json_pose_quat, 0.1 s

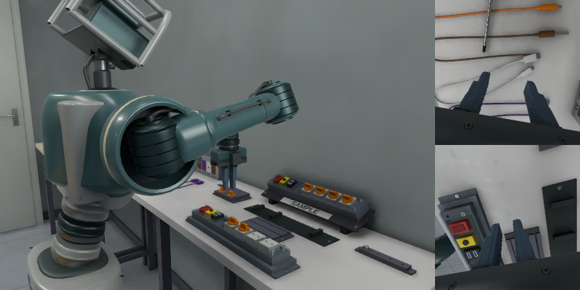R 429 64 956, 0 0 -100, 100 -3 0, 18. L 460 590 963, 1 -1 -100, 96 -29 1, 50. Base. Camera -203 -780 1288, 56 81 -18, 82 -57 -1
{"right": {"position": [0.429, 0.064, 0.956], "rotation": [0.001, 0.717, 0.697, 0.001], "gripper": 0.018}, "left": {"position": [0.460, 0.590, 0.963], "rotation": [0.007, 0.802, 0.598, 0.003], "gripper": 0.050}, "base": [0.000, 0.000, 0.000]}

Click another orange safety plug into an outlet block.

{"right": {"position": [0.478, 0.049, 0.956], "rotation": [0.003, 0.717, 0.697, 0.001]}, "left": {"rotation": [0.006, 0.802, 0.597, 0.003]}}
